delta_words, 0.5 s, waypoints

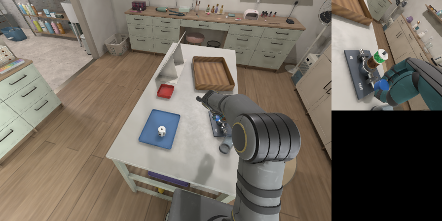R 268 584 476, 0 100 1, 89 -1 46, 16, tips 15 24 104, 18 54 105, 3 51 105. Base. Head 16 48. Camera 1555, 0 74 67, 100 0 0

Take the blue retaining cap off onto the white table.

R left 51 down 110 near 51 tipnear 1 ccw 15 close 15t500513496i499488496m500498499 B500500500
